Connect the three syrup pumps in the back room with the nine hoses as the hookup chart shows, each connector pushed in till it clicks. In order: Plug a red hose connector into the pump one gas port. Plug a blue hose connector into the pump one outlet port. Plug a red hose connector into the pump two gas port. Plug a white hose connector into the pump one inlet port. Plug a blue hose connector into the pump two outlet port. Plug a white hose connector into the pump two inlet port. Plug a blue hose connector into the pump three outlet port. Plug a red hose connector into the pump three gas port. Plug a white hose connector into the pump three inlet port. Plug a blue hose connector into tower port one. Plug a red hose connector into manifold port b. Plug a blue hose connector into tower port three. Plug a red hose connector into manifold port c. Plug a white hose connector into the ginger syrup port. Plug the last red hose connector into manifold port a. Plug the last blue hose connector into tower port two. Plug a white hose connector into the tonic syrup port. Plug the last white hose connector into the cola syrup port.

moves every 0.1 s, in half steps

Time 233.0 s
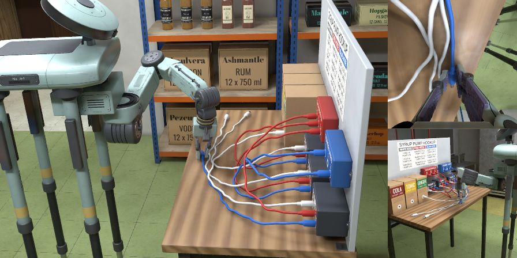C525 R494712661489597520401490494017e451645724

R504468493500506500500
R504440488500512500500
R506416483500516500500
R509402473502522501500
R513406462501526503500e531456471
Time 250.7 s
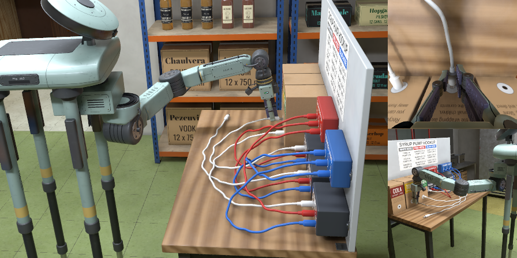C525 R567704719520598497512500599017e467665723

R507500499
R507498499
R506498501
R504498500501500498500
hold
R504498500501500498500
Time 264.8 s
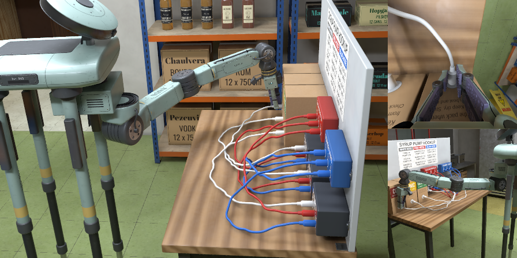C525 R576704751521598507513491599017e481663714

R513500496
R504500497503500495500
R497500496501500498500
R495498497500502500500
R495498497499502502500
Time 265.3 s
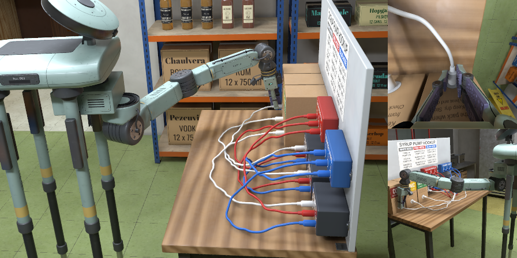C525 R576704751522597508512489599017e479663716

hold
hold
R496498498
R498498499499502502513
hold
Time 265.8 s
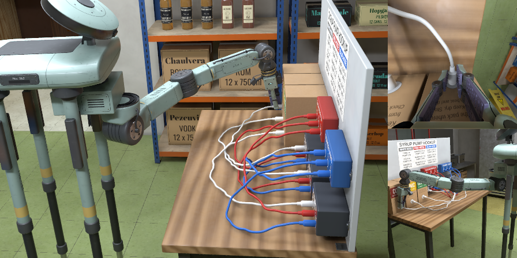C525 R575704751521597508513489599020e479663715

hold
hold
hold
R496486498
R491468495500500500530e492478503
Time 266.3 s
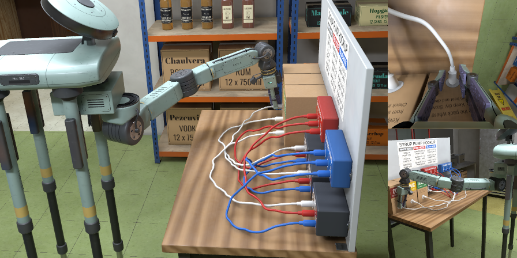C525 R575702750521597508513489599030e479662715

R479442496498500499500e481464506
R464422495
R439422496495500502500
R419430496490500502500
R410438501490500502500
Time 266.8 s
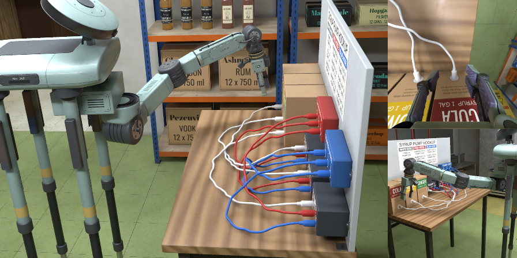C525 R560683749521598504513494599060e468654720

R408438500490500502500e421476527
R420446497490500502500e434478518
R436460498493500501500e452484514
R458474499495500502500e469490507
R475484501495500502500
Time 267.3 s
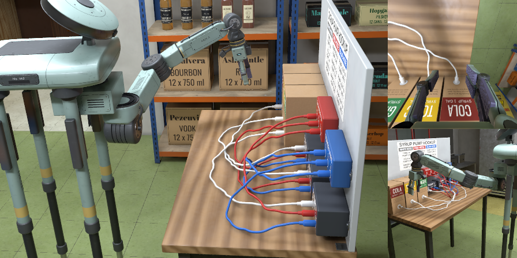C525 R543671749521598498513499599060e452649725

R489494499
hold
R500500500
hold
hold
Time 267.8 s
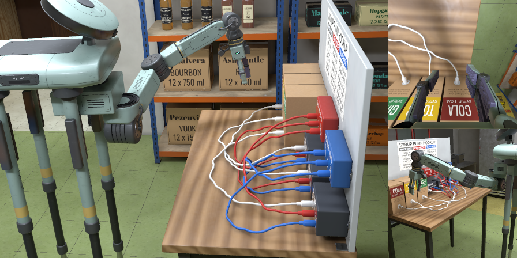C525 R542671749521598497513500599060e451649725

hold
hold
hold
